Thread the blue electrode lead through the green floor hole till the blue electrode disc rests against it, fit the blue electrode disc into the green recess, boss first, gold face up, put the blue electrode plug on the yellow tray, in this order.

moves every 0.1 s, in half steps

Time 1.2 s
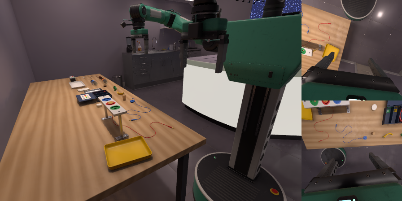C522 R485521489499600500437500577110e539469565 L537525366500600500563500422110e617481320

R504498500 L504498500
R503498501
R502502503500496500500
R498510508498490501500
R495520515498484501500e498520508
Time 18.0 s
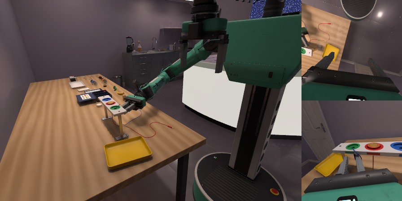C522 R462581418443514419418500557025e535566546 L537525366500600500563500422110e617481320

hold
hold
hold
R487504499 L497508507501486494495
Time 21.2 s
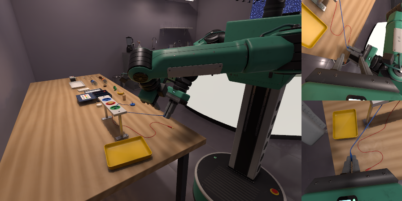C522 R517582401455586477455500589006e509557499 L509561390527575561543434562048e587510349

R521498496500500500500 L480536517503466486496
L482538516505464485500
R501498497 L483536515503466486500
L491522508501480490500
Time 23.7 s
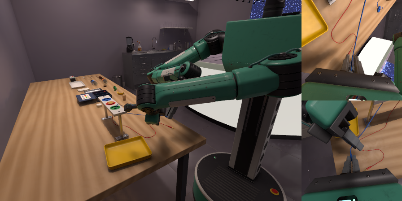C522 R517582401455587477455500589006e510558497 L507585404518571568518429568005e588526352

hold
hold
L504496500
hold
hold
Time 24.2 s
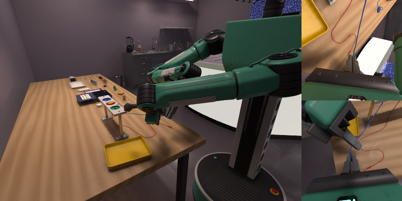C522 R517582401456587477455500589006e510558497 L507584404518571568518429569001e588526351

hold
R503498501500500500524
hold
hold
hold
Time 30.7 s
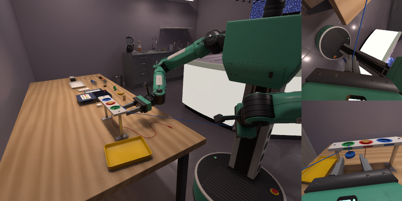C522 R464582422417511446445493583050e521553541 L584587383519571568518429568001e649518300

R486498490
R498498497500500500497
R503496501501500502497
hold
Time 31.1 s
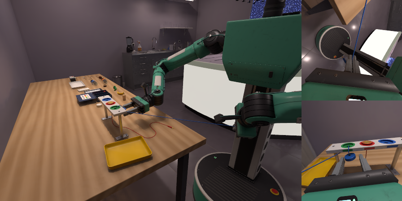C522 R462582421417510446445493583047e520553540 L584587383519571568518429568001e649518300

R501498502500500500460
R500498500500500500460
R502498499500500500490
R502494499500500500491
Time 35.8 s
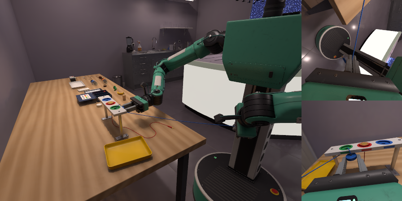C522 R461581422416507446445497584033e521554541 L584587383519571568518429568001e649518300

R506498501 L498500501
R522498510e499492506 L480498506
R538496516 L462498512
R531478511 L461498513
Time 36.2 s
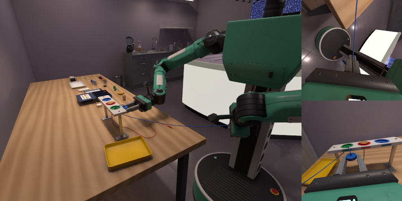C522 R466581424417508445445497584033e522552543 L578587385519570568518429568001e645519301

R514458503 L471498511
R502446499 L478498507
R501450497506500506500 L480500506
R501466497536496524500
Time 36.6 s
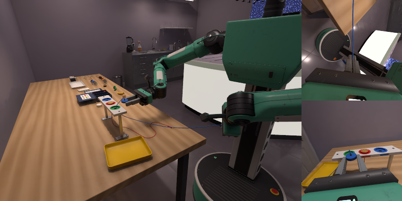C522 R466571424416507446445491583033e521548545 L573587386519571568518429568001e640519303

R500486500571494545500e482472495 L498498504
R503494501587492556500e481472493
R503496501587492556500
R503498501589492555500
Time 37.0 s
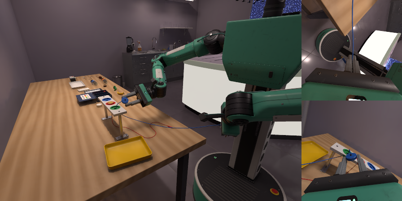C522 R466570424416507446459426554033e517543544 L573587386519571568518429568001e639520304

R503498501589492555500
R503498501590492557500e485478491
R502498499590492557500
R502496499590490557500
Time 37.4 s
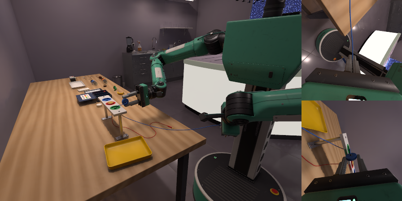C522 R466570424416507446497400491033e515538542 L573587386519571568518429568001e639520304

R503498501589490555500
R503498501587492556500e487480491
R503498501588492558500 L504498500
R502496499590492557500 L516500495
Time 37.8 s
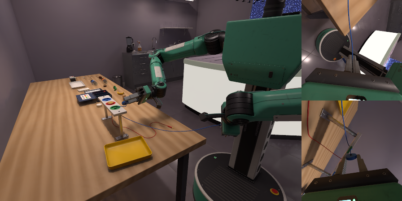C522 R466570424416507446537434435033e513534541 L573587386519571568518429568001e639520304

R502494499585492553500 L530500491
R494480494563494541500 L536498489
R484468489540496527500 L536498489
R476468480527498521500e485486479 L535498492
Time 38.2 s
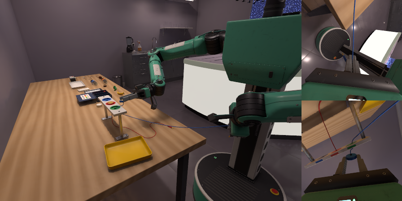C522 R463566422416507446552478417033e511531540 L580587384518571568518429568001e645519301

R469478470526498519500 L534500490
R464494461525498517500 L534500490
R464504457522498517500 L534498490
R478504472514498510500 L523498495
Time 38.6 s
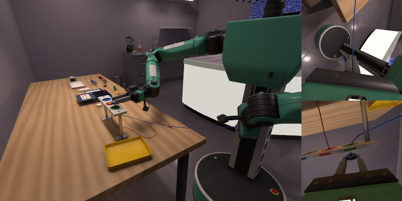C522 R455565414416505446554499416033e507531532 L587587382518570569518429568001e652519300

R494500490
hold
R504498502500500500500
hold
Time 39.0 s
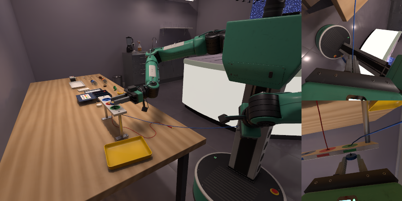C522 R455566414416505446554500416033e507531531 L587587383519571568518429568001e653519299

hold
hold
hold
R504512500502500499500 L509498499
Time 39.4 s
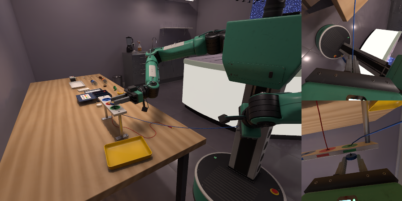C522 R455566414416505446554500416033e507531531 L587587383519570568518429568001e653519299

R507526500503500498500 L516500495e508492497
R507528500 L517500494e514494496
R503518501 L517498497e512498497
R503508501 L513498499
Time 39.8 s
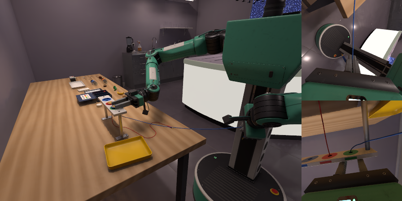C522 R456571414416507446554500416033e507533530 L591587382519570569518429568001e655518299

hold
R502500499
R502500499502500499500
hold
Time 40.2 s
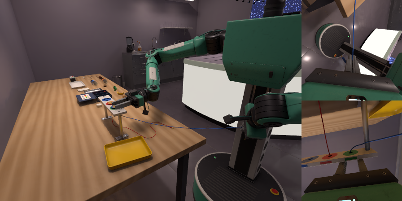C522 R456571414416507446554500416033e507533530 L591587382519570568518429568001e656517299

hold
hold
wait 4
R503500501500500500512
hold
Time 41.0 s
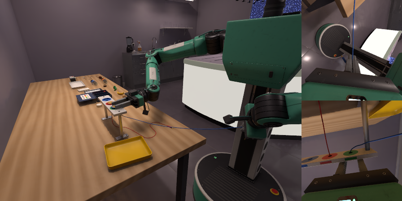C522 R456571414416507446554500416040e507533530 L591587382519570568518429568001e656517299

hold
R503500498
R507494500 L487500499498498504500
R518474505 L444500497490492514500
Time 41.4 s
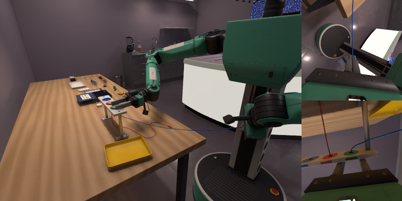C522 R456571414416507446554500416045e507533530 L590587381518571568519430569001e655517299

R529452517500500500509 L403500499482488521500
R545448531500500500500 L387498500477486524500
R558452539500500500508 L384500499478484525500
R563456541 L385498497478484525500e430472525
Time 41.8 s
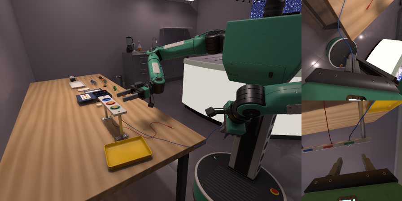C522 R465561420416507446554500416062e509528538 L567587381499582558522444580001e643514302

R564458538500500500508 L386500496478484525500
R564458538 L385498494476484527500
R557462535 L384498495476484527500
R533478519 L385498494479484527500
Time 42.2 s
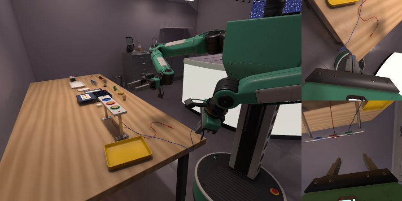C522 R478553428416508446554500416070e514524547 L542587379478588542521462590001e628508308

L385498494479484527500
L385498494478484525500
L385496494478484525500e427476557
Re495494496 L388496495476484527500e429484561
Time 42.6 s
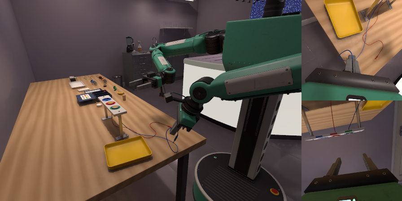C522 R478553429416508446554500416070e514524547 L517588378459587526516479596001e613504318

R506496501 L388496495476484527500e433494563
L390500494476484527500
L394510493480486524500
R502498499 L409526498488492515500
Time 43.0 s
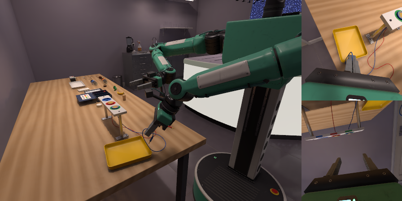C522 R479553429416507446554500416070e514523547 L493588377442581507508498600001e599505332

L423540498
L432546500
L439550500
L447548502
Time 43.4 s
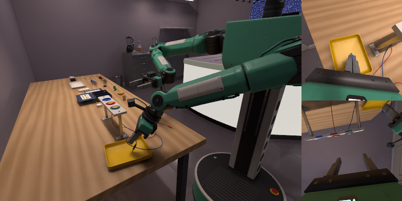C522 R479553429416507446554500416070e514523547 L476598377440580505507500600001e590517345

L453540501
L461530501
L472522501
L488510500
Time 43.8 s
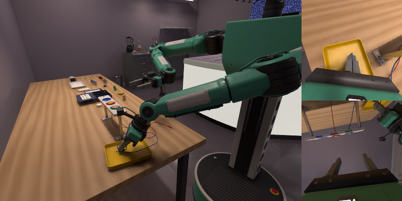C522 R479553429416507446554500416070e514523547 L467604377440580504507500600001e586528356

L499502498
hold
hold
hold
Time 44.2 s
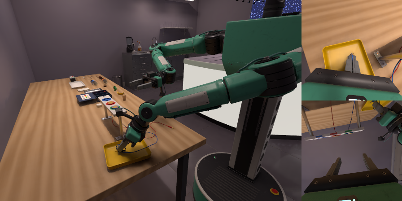C522 R479553429416507446554500416070e514523547 L466605377440580504507500600001e586528357

hold
hold
hold
L504500500502500499523
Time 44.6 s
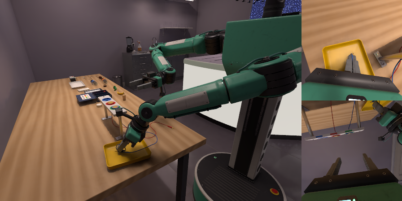C522 R479553429416507446554500416070e514523547 L466605377439580504507500600001e586528357

hold
hold
hold
hold
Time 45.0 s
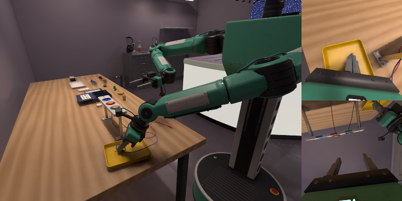C522 R479553429416507446554500416070e514523547 L466605377440580505507499600001e586529357

hold
hold
hold
L509486499500500500509
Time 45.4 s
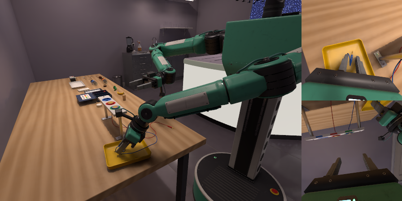C522 R479553429416507446554500416070e514523547 L466605377440580505507499600024e586529357

L524458497
L540432496498500501511
L549420495
L554420497500500500513e526422444
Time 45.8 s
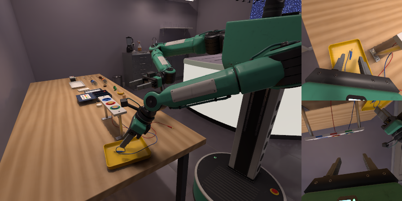C522 R479553429416507446554500416070e514523547 L473594377440580504507500600044e589517346

Re498496497 L559420496e529422449
L561420495500500500513
L562420497
L553430498
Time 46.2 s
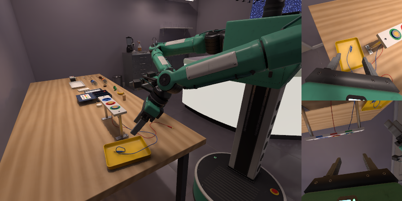C522 R479553429416507446554500416070e513522547 L485577376440580504507500600070e597500335

L529460498
hold
L503500501
hold
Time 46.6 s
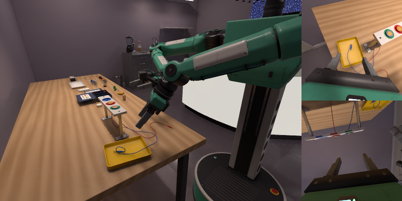C522 R479553429416507446554500416070e513522547 L489573376440580504507500600070e599496333

hold
hold
hold
hold
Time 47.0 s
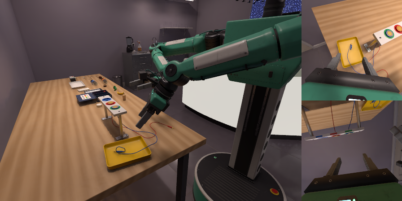C522 R479553429416507446554500416070e513522547 L489572376440580504507500600070e599496333

hold
hold
hold
hold
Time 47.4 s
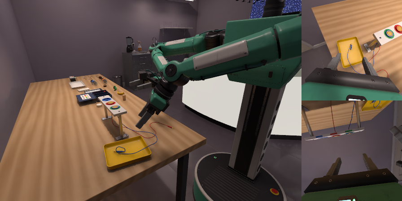C522 R479553429416507446554500416070e513522547 L489572376440580504507500600070e599496333

hold
hold
hold
hold
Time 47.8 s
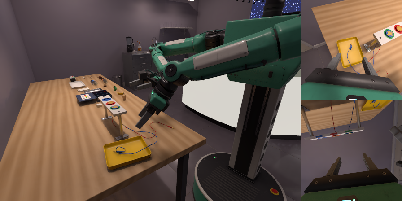C522 R479553429416507446554500416070e513522547 L489572376440580504507500600070e599496333

done
